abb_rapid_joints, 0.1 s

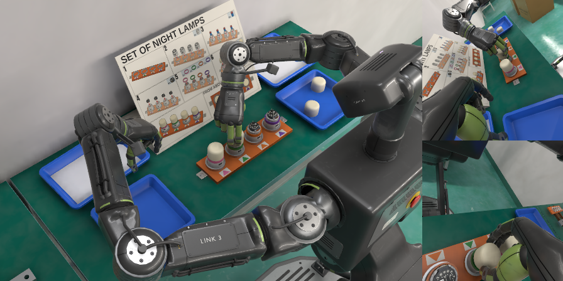R joints 88 16 -80 83 120 -83 -63, 401 39 82, -3 -2 -100, -65 76 0, 36, tips 15 20 124, 24 71 125, 6 71 125, -10 43 56, -22 42 51. L joints 112 70 -96 92 129 -84 -54, 431 313 171, -2 -1 -100, -17 98 0, 40, tips 15 -9 124, 15 -84 125, 7 -43 74, -10 -40 66, -22 -39 59. Torso joints 286. Base. Camera -256 712 1106, 50 -44 -75, -66 -75 0
T_ROB_R: MoveAbsJ [87.6,15.7,-80.4,82.7,120.5,-83.2,-63.2], vmax, fine, tool0;
T_ROB_R: g_MoveTo 35.8;
T_ROB_R: Set_thumb [14.9,20.0,124.3];
T_ROB_R: Set_index [23.7,70.8,125.4];
T_ROB_R: Set_middle [6.0,70.7,125.0];
T_ROB_R: Set_ring [-10.0,42.6,56.1];
T_ROB_R: Set_little [-21.8,41.9,51.0];
T_ROB_L: MoveAbsJ [112.4,69.6,-96.3,92.0,129.3,-83.6,-54.5], vmax, fine, tool0;
T_ROB_L: g_MoveTo 39.7;
T_ROB_L: Set_thumb [15.0,-9.0,124.4];
T_ROB_L: Set_index [15.2,-83.9,125.1];
T_ROB_L: Set_middle [6.6,-43.4,74.5];
T_ROB_L: Set_ring [-9.9,-39.9,65.8];
T_ROB_L: Set_little [-21.6,-38.8,59.5];
Set_torso [286.4];
Set_base [0.0,0.0,0.0];

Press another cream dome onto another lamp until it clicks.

T_ROB_R: MoveAbsJ [87.3,15.8,-81.1,82.8,120.3,-82.5,-63.7], vmax, fine, tool0;
T_ROB_R: g_MoveTo 21.2;
T_ROB_R: Set_thumb [17.9,50.9,115.2];
T_ROB_R: Set_index [22.0,55.5,121.4];
T_ROB_R: Set_middle [5.7,57.2,120.3];
T_ROB_R: Set_ring [-10.1,42.8,55.8];
T_ROB_R: Set_little [-21.2,41.0,51.7];
T_ROB_L: MoveAbsJ [112.3,69.7,-96.4,92.0,129.3,-83.5,-54.5], vmax, fine, tool0;
T_ROB_L: g_MoveTo 39.4;
T_ROB_L: Set_thumb [14.9,-8.5,124.4];
T_ROB_L: Set_index [15.3,-84.1,125.0];
T_ROB_L: Set_middle [6.6,-43.4,74.6];
T_ROB_L: Set_little [-21.4,-38.9,59.3];
